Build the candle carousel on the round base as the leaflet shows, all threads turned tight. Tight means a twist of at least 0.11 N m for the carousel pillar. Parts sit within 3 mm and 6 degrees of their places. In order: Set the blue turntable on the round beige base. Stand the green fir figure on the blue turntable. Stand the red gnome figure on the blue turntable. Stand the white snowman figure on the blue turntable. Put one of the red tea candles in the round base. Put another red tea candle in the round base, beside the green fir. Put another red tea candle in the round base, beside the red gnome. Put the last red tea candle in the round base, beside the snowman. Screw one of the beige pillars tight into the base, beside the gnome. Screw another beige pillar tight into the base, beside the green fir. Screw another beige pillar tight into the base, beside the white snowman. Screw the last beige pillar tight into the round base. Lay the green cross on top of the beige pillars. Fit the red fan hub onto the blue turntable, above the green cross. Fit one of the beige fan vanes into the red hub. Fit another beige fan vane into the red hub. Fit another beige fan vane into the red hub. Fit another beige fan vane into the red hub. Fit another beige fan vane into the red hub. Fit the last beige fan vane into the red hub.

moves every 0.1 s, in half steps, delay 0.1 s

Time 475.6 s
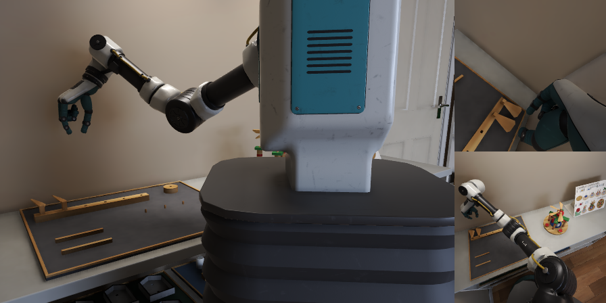C512 R394537503498600500422499438012t514528625i515566626m506544574r490541566l479539559e476523486

hold
hold
hold
R495522488500502500500
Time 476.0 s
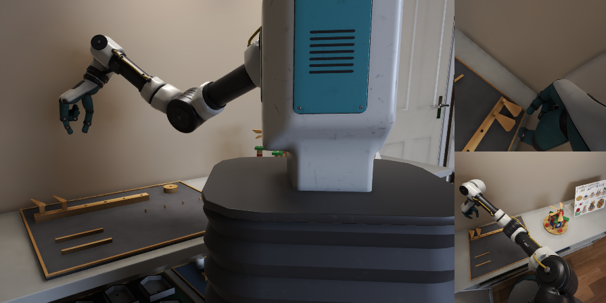C512 R395538503498600500421498438012t514528625i515566626m506544574r490541566l479539559e476522486

R491552482500502498500
R487580475498504498500
R481590471498504498500
R480598467498504498500
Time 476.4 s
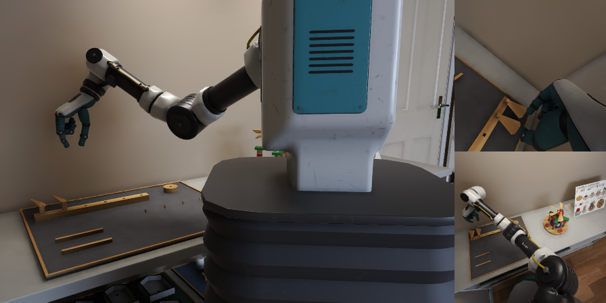C512 R392549500499600499420499440012t514528625i515566626m506544574r490541566l479539559e476526483

R478596467498504498500
R480598467498504498500
R483592471500504498500
R487580475500504498500
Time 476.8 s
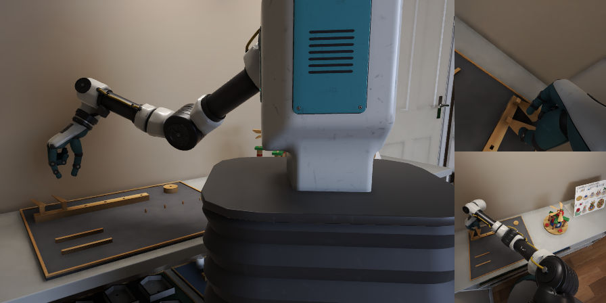C512 R388569494501600497419499442012t514528625i515566626m506544574r490541566l479539559e475532476

R491562480
R495532488
hold
hold
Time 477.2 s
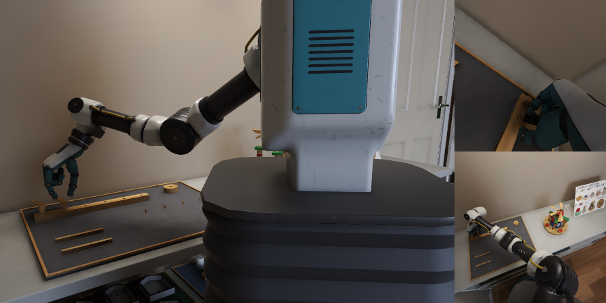C512 R386580491502600497418500443012t514528625i515566626m506544574r490541566l479539559e474534472

hold
hold
R504514500
R504530500t501503499i501497499
R504530498t500502500i500497500
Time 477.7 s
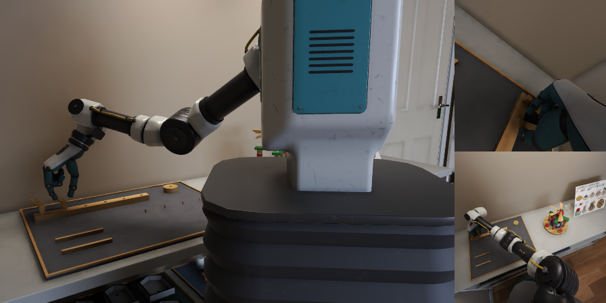C512 R386582491502600497418500443012t514528625i515566626m506544574r490541566l479539559e474534472

R502512498500500502500i500498500
hold
R504498498
hold
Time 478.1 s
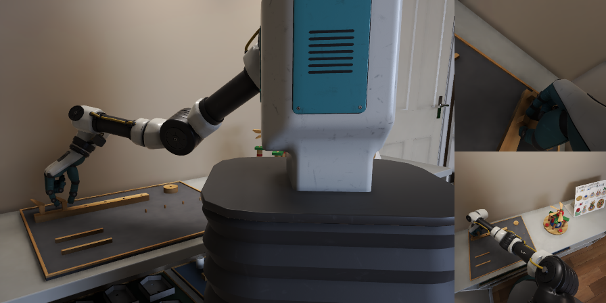C512 R386586491501600497418499443009t515529625i515564626m506544574r490541566l479539559e474534471

Rt500506500i500494500
hold
Rt501506500i501493500
Rt500506500i501493500
Rt501504498i501495498m500500499
